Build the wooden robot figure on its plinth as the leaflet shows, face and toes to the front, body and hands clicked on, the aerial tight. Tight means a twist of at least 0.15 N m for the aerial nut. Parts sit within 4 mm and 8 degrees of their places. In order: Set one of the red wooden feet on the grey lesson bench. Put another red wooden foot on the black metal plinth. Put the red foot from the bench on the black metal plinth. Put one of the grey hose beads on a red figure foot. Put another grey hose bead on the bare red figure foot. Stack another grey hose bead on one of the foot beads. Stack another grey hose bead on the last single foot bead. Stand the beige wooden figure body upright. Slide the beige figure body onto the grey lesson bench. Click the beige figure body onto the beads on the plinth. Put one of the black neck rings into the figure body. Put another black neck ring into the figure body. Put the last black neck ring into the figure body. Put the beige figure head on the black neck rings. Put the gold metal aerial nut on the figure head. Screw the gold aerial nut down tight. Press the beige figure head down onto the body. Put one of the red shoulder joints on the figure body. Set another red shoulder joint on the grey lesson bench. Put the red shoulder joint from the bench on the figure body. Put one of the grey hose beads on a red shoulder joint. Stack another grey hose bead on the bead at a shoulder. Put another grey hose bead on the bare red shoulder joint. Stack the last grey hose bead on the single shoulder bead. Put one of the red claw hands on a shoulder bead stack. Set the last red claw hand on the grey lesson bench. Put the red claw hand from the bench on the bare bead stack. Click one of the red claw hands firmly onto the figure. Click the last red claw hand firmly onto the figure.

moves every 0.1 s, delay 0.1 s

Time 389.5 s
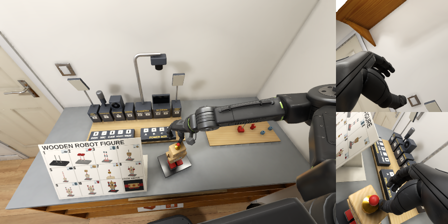C548 R510627330494599490419501559029t519519604i520560606m505561606r492534556l482533550e601557308 L392541314502559580526577442050t513492604i517429606m503430605r489429602l477428592e379569201 E488548

Rt502490501
Rt501490501
Rt500490501
hold
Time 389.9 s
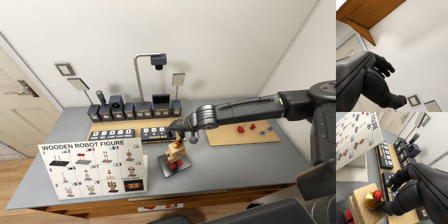C548 R510627330494599490416500555030t516518605i520560606m505561606r492534556l482533550e600555308 L392541314502559580526577442050t513492604i517429606m503430605r489429602l477428592e379569201 E488548

Rt501491500
Rt501492500
Rt501492500
Rt501493500
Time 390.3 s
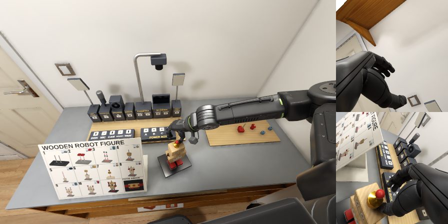C548 R510628330494599490416500555035t514513605i520560606m505561606r492534556l482533550e601555308 L392541314502559580526577442050t513492604i517429606m503430605r489429602l477428592e379569201 E488548

Rt498503500
Rt497507500
Rt498508500
hold
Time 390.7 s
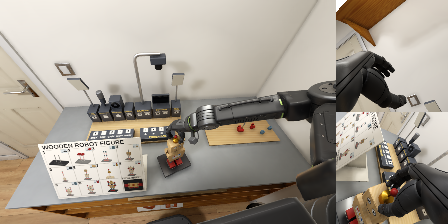C548 R510628330493599490416500555033t513515605i520560606m505561606r492534556l482533550e600555309 L392541314502559580526577442050t513492604i517429606m503430605r489429602l477428592e379569202 E488548

hold
hold
R502500497i500496500m500496500
R502501497i500494500m500494500
R502501497i500494500m500494500
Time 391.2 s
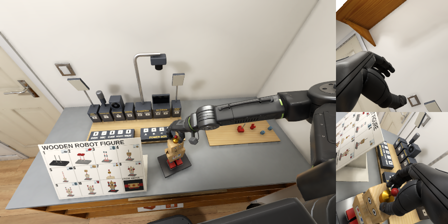C548 R510628330493599490416500555030t513517605i520560606m505560606r492534556l482533550e600555308 L392541314502559580526577442050t513492604i517429606m503430605r489429602l477428592e378569202 E488548

Ri500494500m500494500
R501501498500503500500i500494500m500494500
R501501498500507500500i500494500m500494500
R501502498500512500500m500499499
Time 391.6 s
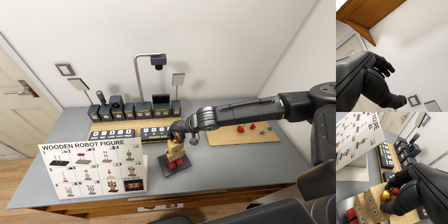C548 R510628329493599490417500555022t513518605i520552606m505553606r492534556l482533550e601556308 L392541314502559580526577442050t513492604i517429606m503430605r489429602l477428592e379569202 E488548

R501502498500516500500t501519495i498493497m500493496r500500499l500500499
R501502498500519500500t504534487i497488494m499487493r500500497l500500498
R501501498500521500500t506543479i496482491m499482490l501500498
R501501499500521500500t508540481m499481490l501500498
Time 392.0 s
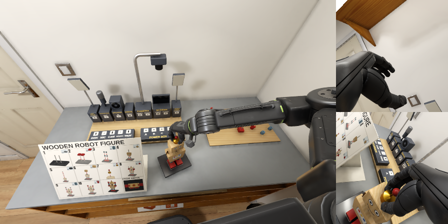C548 R510628329492599491426500568018t511520604i520550605m505551605r492534554l482533549e601559307 L392541314502559580526577442050t513492604i517429606m503430605r489429602l477428592e379569202 E488548

R501501498500521501500i496480491m500480489r500500498l501500498
R500501499500521500500t511538481r500500498
R500501498500521500500r500500498l500500498
R500501499500518500500e490507506
